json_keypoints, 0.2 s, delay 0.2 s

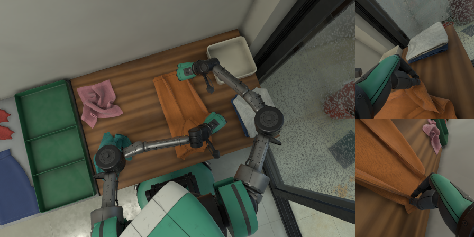R 635 -233 37, 32 -11 -94, 7 99 -9, 0, tips 14 37 126, 17 50 125, 6 45 63, -10 43 56, -22 41 51. L 348 -296 70, 5 -16 -99, -36 92 -17, 0, tips 14 -39 126, 16 -53 126, 7 -45 63, -10 -43 56, -22 -42 51. Base. Camera 262 -72 1164, 16 -5 -99, -31 -95 0
{"right": {"points": [595.8, -219.8, 149.7, 634.1, -243.1, 38.0, 635.5, -223.2, 36.1], "thumb": [13.8, 37.1, 125.7], "index": [16.8, 50.3, 125.2], "middle": [6.4, 44.9, 62.9], "ring": [-9.9, 43.1, 55.8], "little": [-21.7, 41.5, 51.1]}, "left": {"points": [342.6, -277.0, 187.9, 344.7, -287.3, 67.9, 352.0, -305.6, 71.3], "thumb": [13.9, -38.9, 126.2], "index": [16.3, -53.3, 126.1], "middle": [6.5, -45.1, 62.5], "ring": [-10.0, -42.6, 56.2], "little": [-21.7, -41.7, 51.0]}, "base": [0.0, 0.0, 0.000]}

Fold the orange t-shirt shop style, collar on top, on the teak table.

{"right": {"points": [595.9, -220.0, 149.6, 633.6, -242.9, 37.6, 635.1, -223.0, 35.8], "thumb": [17.1, 57.7, 118.7], "index": [20.1, 33.2, 118.3], "middle": [6.4, 45.0, 62.9], "ring": [-10.1, 43.4, 55.5], "little": [-21.1, 40.7, 51.5]}, "left": {"points": [343.8, -282.5, 173.3, 345.2, -293.8, 53.5, 351.8, -312.3, 57.0], "thumb": [16.6, -60.2, 119.2], "index": [20.3, -33.5, 118.4], "middle": [6.5, -45.1, 62.4], "ring": [-10.1, -42.8, 56.0], "little": [-21.2, -41.3, 51.6]}}
